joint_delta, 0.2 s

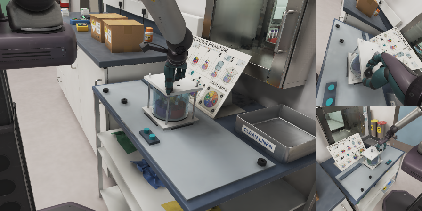R joints 65 69 51 109 -19 22 -81, 463 -39 957, 1 5 -100, 46 88 5, 38, tips 15 19 124, 23 72 125, 6 72 125, -10 40 66, -21 39 60. Torso joints 854. Base. Camera 48 -814 1317, 39 81 -44, 91 -41 6

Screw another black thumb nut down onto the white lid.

R500498501500501501501499t500501500i500500500m500500500r500500499l501500499 B500500500
